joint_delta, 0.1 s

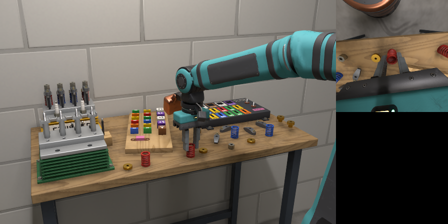R joints -7 -13 123 0 70 7, 498 59 40, 0 1 -100, 0 100 1, 28. Base. Camera -335 613 531, 82 -46 -35, -49 -87 0

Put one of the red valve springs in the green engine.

R501489462500549500472 B500500500
